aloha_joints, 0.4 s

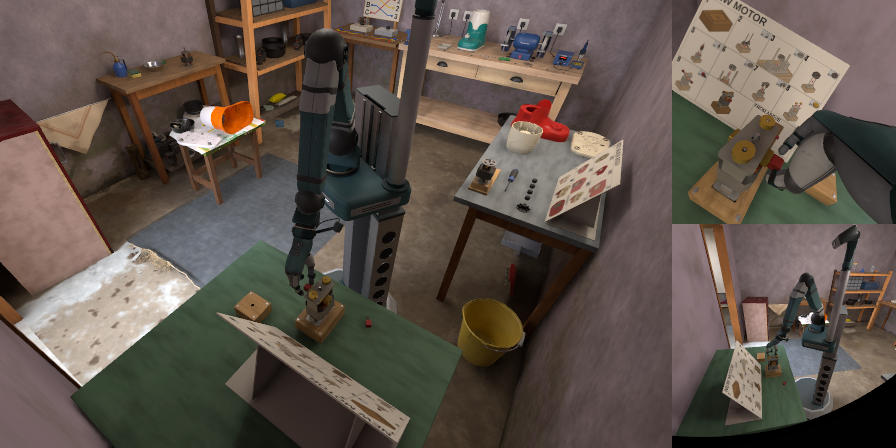R joints -50 22 140 -22 23, 323 354 132, -12 23 -97, 85 52 2, 17, tips 15 24 125, 15 68 125, 6 44 68. Torso joints 709. Base. Camera 508 912 883, -33 -67 -67, -91 42 2
[-0.870, 0.385, 2.439, -0.387, 0.404, 0.17, 0.015, 0.024, 0.125, 0.015, 0.068, 0.125, 0.006, 0.044, 0.068, 0.709, 0.000, 0.000, 0.000]

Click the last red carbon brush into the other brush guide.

[-0.862, 0.366, 2.447, -0.376, 0.402, 0.17, 0.015, 0.024, 0.125, 0.015, 0.069, 0.125, 0.006, 0.045, 0.071, 0.709, 0.000, 0.000, 0.000]
